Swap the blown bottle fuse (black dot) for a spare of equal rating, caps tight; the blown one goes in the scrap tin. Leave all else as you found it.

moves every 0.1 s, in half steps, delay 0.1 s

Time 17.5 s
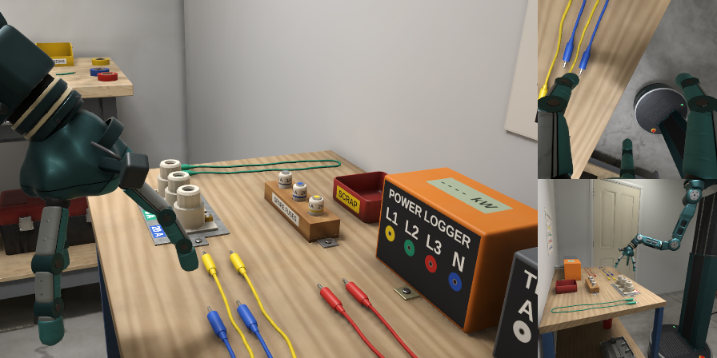C521 R459564364512599494406510468148t500416653i573542653m427542653e371516374

hold
R503500510500498494500t500506500i495497500m505497500
R505500526502498486500t500512500i490494500m510494500
R508492549503494477500t500511500i490494500m510494500
R513480570506492470500t500509500i491495500m509495500
R515464584507490468500t500506500i491495500m509495500
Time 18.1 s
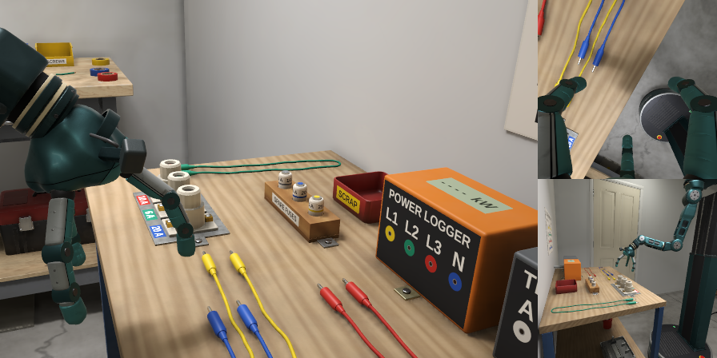C521 R461563370524597496408521466128t500427653i563536653m437536653e367517375

R516452588507488473500t500505500i491495500m509495500
R519446592508486481500t500505500i491495500m509495500
R520448594508486490500t500507500i491495500m509495500
R520458599506484502500t500508500i490495500m509495500
R520470603503484514500t500508500i490494500m510494500
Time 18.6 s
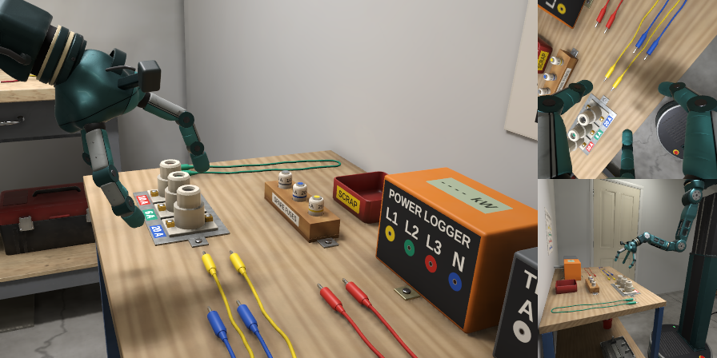C521 R466551394540591505418538458102t500437653i550529653m450529653e363518378

R517490602498486525500t500508500i490494500m510494500
R513508596495488533500t500508500i490494500m510494500
R504524581494490536500t500508500i490494500m510494500
R498532568492492536500t500508500i489494500m511494500
R494532552492496531500t500512500i491495500m510494500
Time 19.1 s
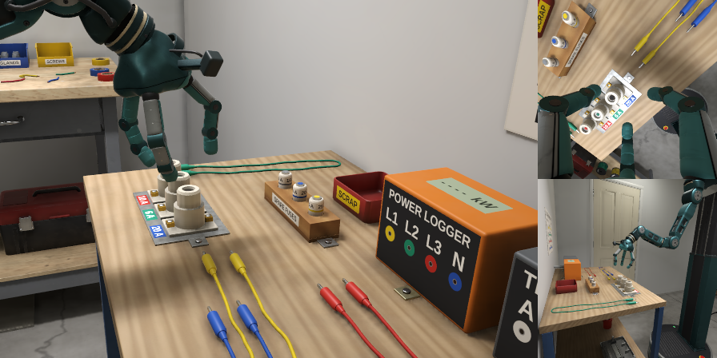C521 R468552418515599505416516448071t500450653i535520653m465520653e381512386

R492526536492496525500t500512500m505497500
R492516520494498515500t500513500m503498500
Rt500504499i494496498m506496498
Rt500514495i481489491m520489491
Rt500504500i500500499m500500499
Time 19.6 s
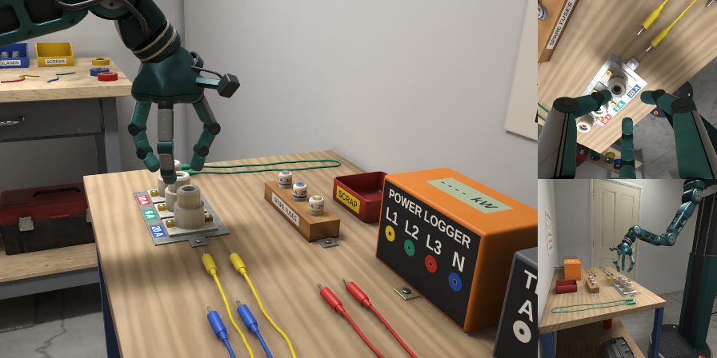C521 R466557424500600500416500446046t500465652i525515652m475515652e390507393

Rt500510498i492496497m507496497
R502502501t500497502i510506504m489506504
Ri507504503e500490500
R500500500e500482500
Re498480499
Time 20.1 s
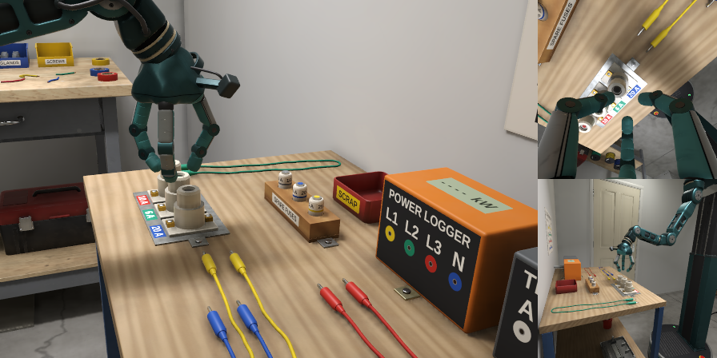C521 R467557424500600500416500446042t500469652i525514652m475515652e390507392

R498500499
hold
hold
hold
hold
R496500498 B501500500
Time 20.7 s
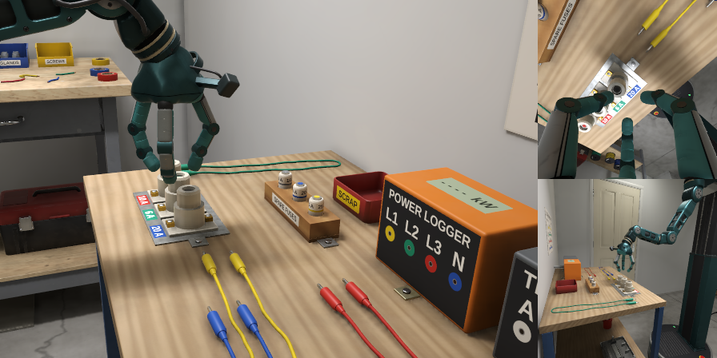C521 R467557424500600500416500446046t500469652i527515652m473516652e390504392

R492500499 B504500500
R486500497 B507500500
R484500498 B510500500
R480502496 B511500500
R476500496 B513500500
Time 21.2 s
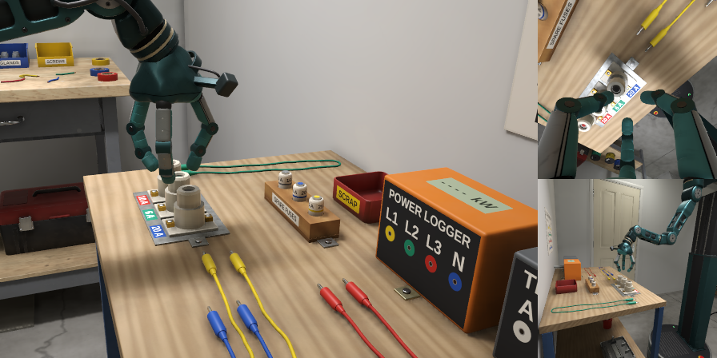C521 R466556424501600500416501446046t500469652i527515652m473516652e390506392

R472500495 B515500500
R470500494 B516500500
R468502493 B516500500
R470500494 B515500500
R472500495 B515500500
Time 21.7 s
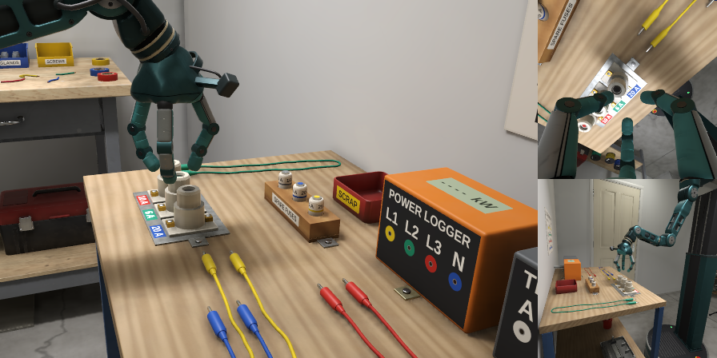C521 R466557424501600500416500446046t500469652i527515652m473516652e390509391

R472500495 B515500500
R474500496 B513500500
R477500497 B511500500
R484500498 B509500500
R488498497 B507500500
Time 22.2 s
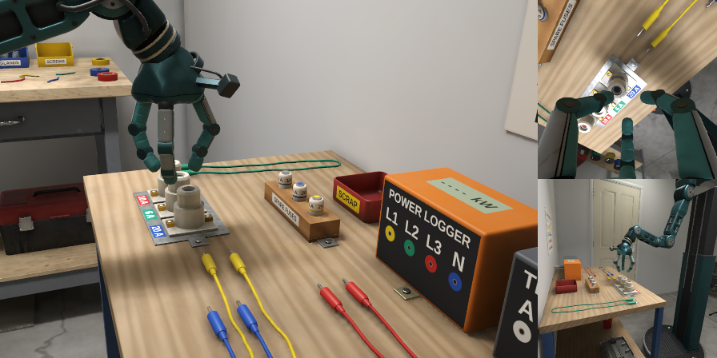C521 R467557424501600500416500446046t500469652i527515652m473516652e391511391

R494500500
hold
hold
R498498499
hold
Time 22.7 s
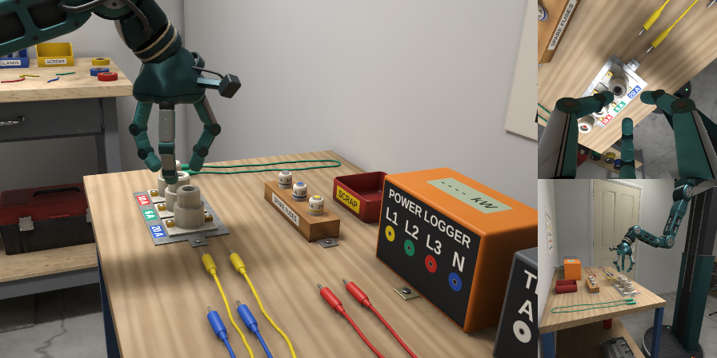C521 R467557424500600500416500446046t500469652i527515652m473516652e392512390

hold
hold
R510510506500498500500
R517522511500494500500
R523536514500494500500
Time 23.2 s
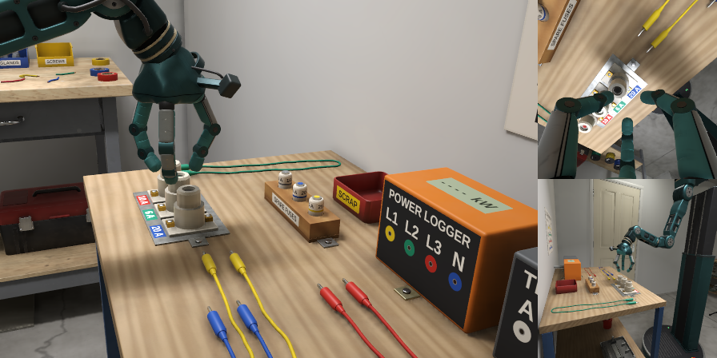C521 R467557425500600500416500446046t500469652i527515652m473516652e392512391

R519544512502494501500
R514542508
R506534502
R500518500
R498506499
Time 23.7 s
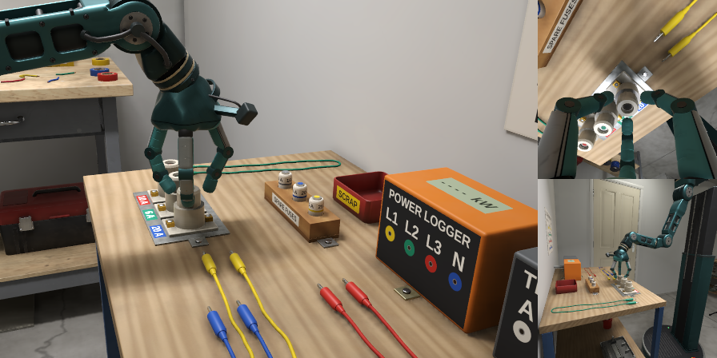C521 R472567427500600500418500442046t500469652i527515652m473516652e396510392

hold
Rt500502500i498499500m502499500
Rt500504500i496497500m504498500
Rt500504500
Rt500504500i496497500m504498500
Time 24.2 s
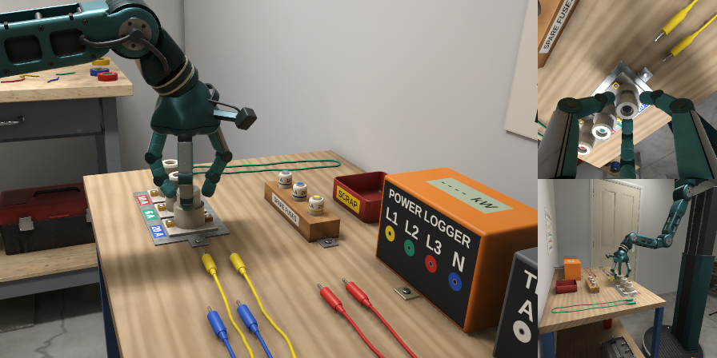C521 R471568427500600501418500442040t500471652i524514653m475514652e396510392

Rt500504500i496497500m504498500
Rt500504500i496497500
Rt500504500i496497500m504498500
Rt500504500i495497500m504498500
Rt500501500i499499499m500500501
Rt500512494i484491491m515491492
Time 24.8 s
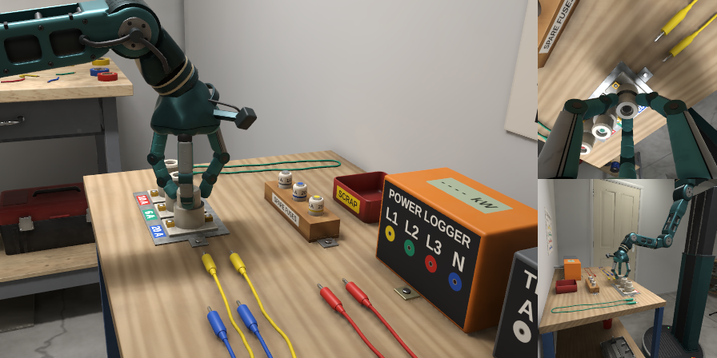C521 R471567427500600501418501442030t500476653i520511653m480512653e396510392

Rt500524487i470482479m529483480
Rt500532480i461478468m538478469
Rt500529483i464479472m535480473
Rt500523488i471483480m528484481
Rt500522489i472484481m527485482
hold
Rt500522489
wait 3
R500496500
hold
hold
R500496500500484500500
R500496500500464500500
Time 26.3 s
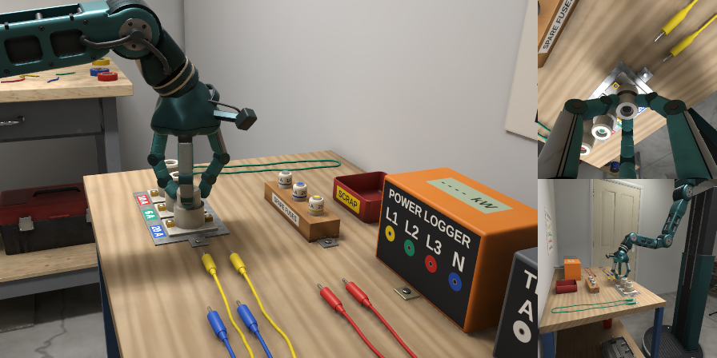C521 R471568427500600501418500442026t500478651i518510652m481511651e396510392

R500496500500442500500t500524488i470483480m529483481
R500496500500422500500t500526486i467481476m532482477
R500496500500402500500t500529483i464479472m535480473
R501496498500388500500t500531481i463478469m536479470
R501496498500382500500t500529484i465479473m534480474
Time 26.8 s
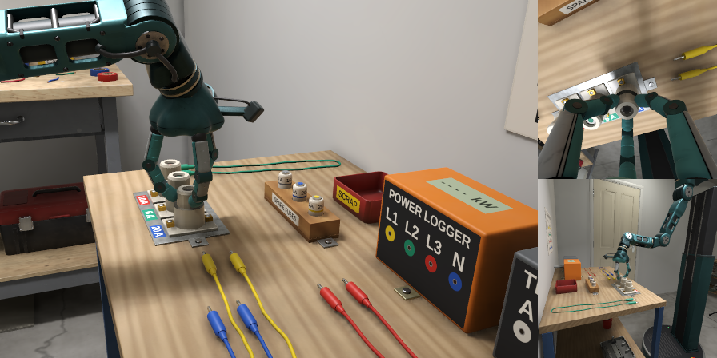C521 R471568427500600500460500408026t500478651i518510652m481511651e402508391

R501496498500380500500t500529483i464479472m535480473
R501494498500382500500t500530482i463478470m536479471
R501496498501382498500
R501496498501382498500
R500494500500382496500
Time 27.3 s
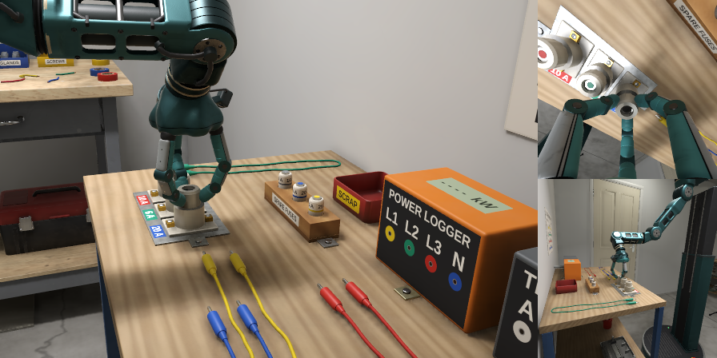C521 R472568427501600500559500420026t500478651i518510652m481511651e419497395

R500494500498382495500
R502494501498382495500
R502494501498382495500
R502494501498382495500
R502494501497382497500
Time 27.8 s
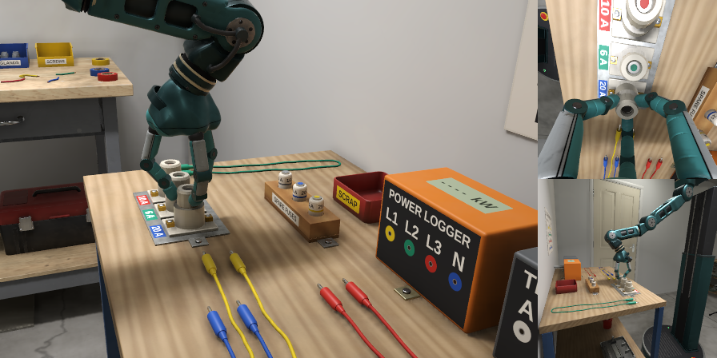C521 R471567427503600502599497510026t500478651i518510652m481511651e430483406

R502496501494382498500
R502496501494382498500
R501494503496382500500
R501496503496382500500
R501496503497382501500
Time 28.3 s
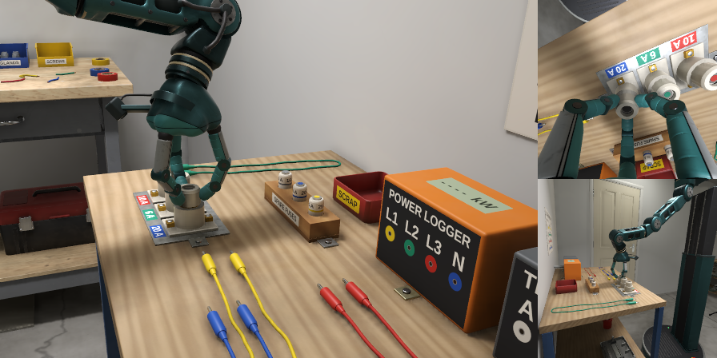C521 R471567427502600502542498591026t500478651i518510652m481511651e423488412

R501496503498382499500
R499496502498382499500
R499496502501382498500
R500496500501382498500
R500496500501382498500
